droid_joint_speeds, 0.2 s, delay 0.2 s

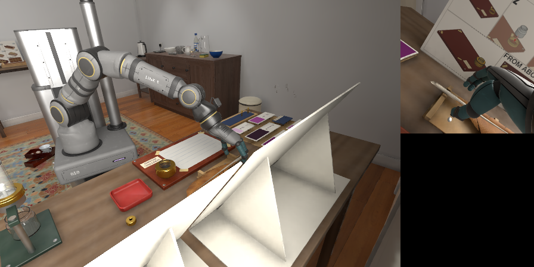R joints -35 42 7 70 -17 30 41, 536 400 789, -6 25 -97, 97 24 0, 47, tips 12 8 105, 18 67 105, 4 68 105. Torso joints 353. Base. Camera 967 54 1144, -78 42 -45, 50 87 -5

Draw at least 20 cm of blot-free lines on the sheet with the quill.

[0.00, 0.02, -0.01, 0.00, 0.00, -0.02, 0.01, 0.63, 0.000, -0.019, -0.005, 0.000, 0.005, 0.000, 0.000, 0.011, 0.000, 0.000, 0.000, 0.000, 0.00]
